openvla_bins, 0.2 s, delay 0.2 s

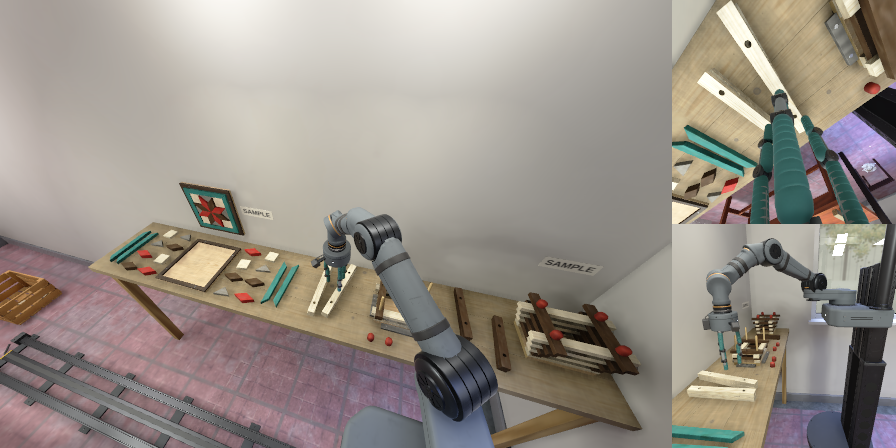R 4 232 915, 0 78 62, 96 17 -22, 57. Base. Camera 868, 0 -77 -64

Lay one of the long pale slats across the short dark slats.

113 130 138 129 129 128 116 128 128 128
